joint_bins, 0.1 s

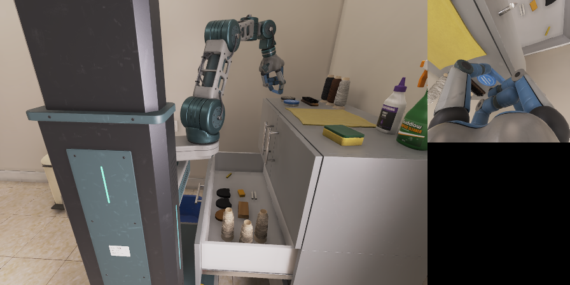R joints 76 -48 19 70 37 70 -86, 465 -471 579, 17 -33 -93, 93 35 4, 55, tips 0 -34 158, -13 0 122, 0 40 158, 23 0 95. Torso joints 337. Camera -556 -229 715, 92 4 -38, 5 -100 1

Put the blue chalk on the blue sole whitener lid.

108 158 139 108 133 134 106 65 128 128 128 128 128 128 128 128 128 128 128 128 128
